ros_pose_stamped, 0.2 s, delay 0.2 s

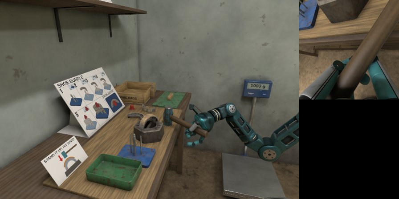R 648 -54 13, 73 10 -67, -47 -64 -61, 32, tips 0 32 104, -8 -4 128, -28 16 154. Base. Camera 767 745 501, 5 -94 -35, -100 -5 -2
pose: {position: {x: 0.6483, y: -0.0535, z: 0.0127}, orientation: {x: -0.837, y: 0.369, z: -0.343, w: 0.213}}
gripper: {position: 0.0321}
thumb: {thumb_x: 0.0000, thumb_y: 0.0320, thumb_z: 0.1036}
index: {index_x: -0.0077, index_y: -0.0045, index_z: 0.1279}
middle: {middle_x: -0.0279, middle_y: 0.0161, middle_z: 0.1539}
base: {forward: 0.0000, left: 0.0000, turn_left: 0.000}

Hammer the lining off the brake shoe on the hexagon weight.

pose: {position: {x: 0.6487, y: -0.0529, z: 0.0145}, orientation: {x: -0.837, y: 0.367, z: -0.346, w: 0.212}}
gripper: {position: 0.0127}
thumb: {thumb_x: 0.0000, thumb_y: 0.0209, thumb_z: 0.1083}
index: {index_x: -0.0196, index_y: -0.0114, index_z: 0.1077}
middle: {middle_x: 0.0013, middle_y: -0.0007, middle_z: 0.1377}
base: {forward: -0.0002, left: 0.0000, turn_left: 0.000}
